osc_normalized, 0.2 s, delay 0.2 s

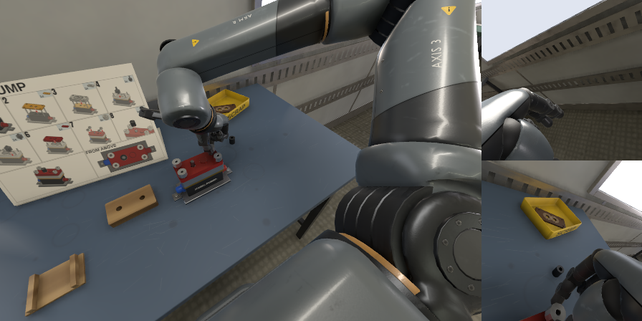R 471 -163 937, 0 1 -100, 66 -75 -1, 5, tips 14 30 123, 25 60 124, 6 44 68, -13 40 60. L 313 567 1010, 0 1 -100, -70 -71 -1, 96, tips 17 13 122, 29 -106 123, 6 -107 125, -18 -107 121. Base. Camera 118 -40 1284, 57 -35 -74, -52 -85 0

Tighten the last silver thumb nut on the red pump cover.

[-0.008, 0.010, -0.003, -0.001, 0.000, -0.681, 1.00, 0.000, -0.021, 0.013, 0.003, 0.026, 0.013, 0.000, 0.000, -0.006, 0.000, 0.000, 0.000, 0.000, 0.000, 0.000, 0.000, 0.000, 0.000, -1.00, 0.000, 0.000, 0.000, 0.000, 0.000, 0.000, 0.000, 0.000, 0.000, 0.000, 0.000, 0.000, 0.000, 0.000, -0.001]
